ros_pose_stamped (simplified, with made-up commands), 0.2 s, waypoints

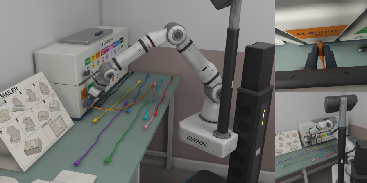R 481 537 67, 44 23 -86, 47 -88 1, 14. Base. Camera -762 1444 713, 65 -67 -35, -71 -70 0
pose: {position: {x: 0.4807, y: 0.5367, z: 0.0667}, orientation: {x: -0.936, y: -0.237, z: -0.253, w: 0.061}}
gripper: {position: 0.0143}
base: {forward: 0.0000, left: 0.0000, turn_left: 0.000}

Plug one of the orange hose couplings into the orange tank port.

pose: {position: {x: 0.4947, y: 0.5440, z: 0.0665}, orientation: {x: -0.934, y: -0.235, z: -0.262, w: 0.067}}
gripper: {position: 0.0004}
